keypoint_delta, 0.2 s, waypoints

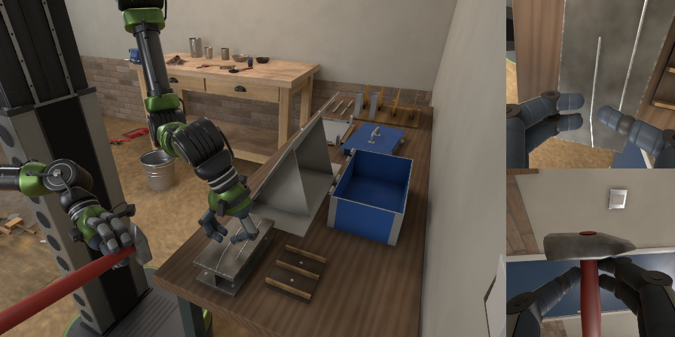R -237 391 399, 71 -10 -69, -2 -99 12, 14, tips 0 -17 145, 12 14 145, -12 14 146. L -63 473 513, -10 99 5, 91 11 -39, 13, tips 0 15 130, 12 -15 131, -12 -14 131. Base. Camera 551, -1 50 87, 100 2 0

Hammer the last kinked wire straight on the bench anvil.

R500500500499485502500512499t500528486i500476488m500479491 L500515501496499500504501496t500500501i500500500m500500500 B500500500
